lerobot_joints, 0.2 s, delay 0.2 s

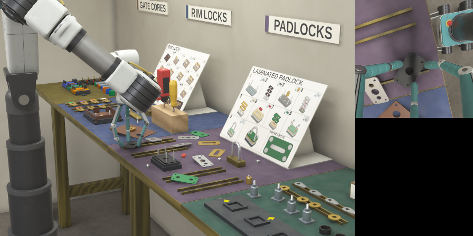R joints 48 20 -87 118 49 -97 -45, 362 58 19, 0 0 -100, -76 65 0, 50, tips 0 -33 200, 26 16 199, -26 17 200. Torso joints 497. Base. Camera -129 -1791 628, 33 91 -26, 94 -34 -1
{"j1.pos": 47.5, "j2.pos": 19.7, "j3.pos": -87.2, "j4.pos": 118.0, "j5.pos": 48.7, "j6.pos": -97.4, "j7.pos": -45.2, "grip.pos": 29, "thumb_x.pos": 0.0, "thumb_y.pos": -32.7, "thumb_z.pos": 200.2, "index_x.pos": 25.5, "index_y.pos": 16.3, "index_z.pos": 199.2, "middle_x.pos": -26.3, "middle_y.pos": 16.5, "middle_z.pos": 199.6, "t1.pos": 496.7, "forward.pos": 0.0, "left.pos": 0.0, "turn_left.pos": 0.0}

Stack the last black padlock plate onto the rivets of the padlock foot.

{"j1.pos": 47.5, "j2.pos": 19.5, "j3.pos": -87.3, "j4.pos": 117.8, "j5.pos": 49.0, "j6.pos": -97.6, "j7.pos": -45.1, "grip.pos": 14, "thumb_x.pos": 0.0, "thumb_y.pos": -22.5, "thumb_z.pos": 197.9, "index_x.pos": 17.0, "index_y.pos": 9.6, "index_z.pos": 197.1, "middle_x.pos": -16.7, "middle_y.pos": 9.6, "middle_z.pos": 197.4, "t1.pos": 496.7, "forward.pos": -0.1, "left.pos": 0.0, "turn_left.pos": 0.0}
